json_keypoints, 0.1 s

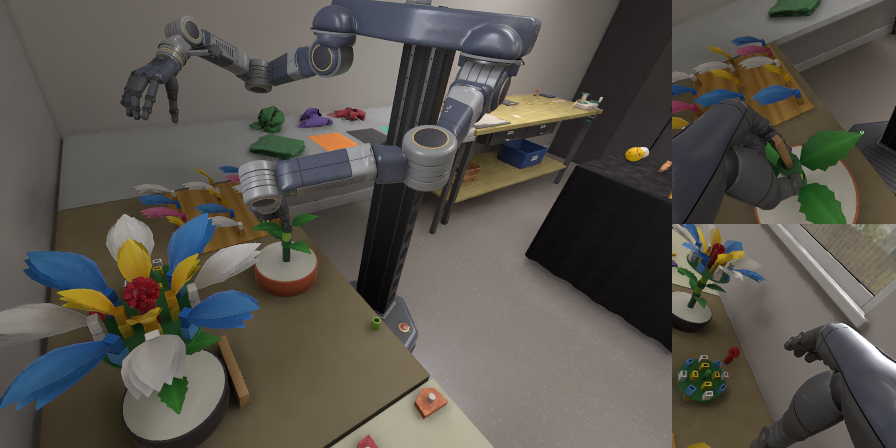R 519 -383 365, 31 15 -94, 85 40 34, 96, tips 15 -12 123, 21 106 124, 4 106 125, -13 107 122, -28 104 102. L 436 -64 166, -35 16 -92, 45 89 -2, 12, tips 15 -28 124, 16 -64 126, 7 -46 62, -10 -43 56, -22 -42 51. Base. Camera 925 376 625, -70 -43 -57, -57 82 9
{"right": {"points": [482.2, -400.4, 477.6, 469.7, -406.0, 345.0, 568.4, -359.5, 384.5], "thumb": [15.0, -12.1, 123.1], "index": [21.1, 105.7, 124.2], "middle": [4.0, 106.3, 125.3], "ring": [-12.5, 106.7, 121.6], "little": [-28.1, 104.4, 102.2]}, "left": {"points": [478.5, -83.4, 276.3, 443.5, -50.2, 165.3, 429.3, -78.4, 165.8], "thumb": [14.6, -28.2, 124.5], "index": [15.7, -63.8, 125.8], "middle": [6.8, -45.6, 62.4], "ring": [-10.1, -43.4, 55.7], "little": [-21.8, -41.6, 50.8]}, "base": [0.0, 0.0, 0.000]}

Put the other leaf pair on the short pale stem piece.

{"right": {"points": [482.4, -400.4, 477.6, 470.0, -406.0, 345.0, 568.6, -359.6, 384.5], "thumb": [14.9, -12.0, 123.1]}, "left": {"points": [478.9, -82.6, 275.5, 440.6, -55.1, 164.7, 432.0, -73.1, 165.0], "thumb": [15.2, -37.5, 122.4], "index": [17.1, -53.3, 122.9], "middle": [6.7, -45.6, 62.3], "ring": [-10.2, -43.7, 55.4], "little": [-21.1, -40.8, 51.7]}}
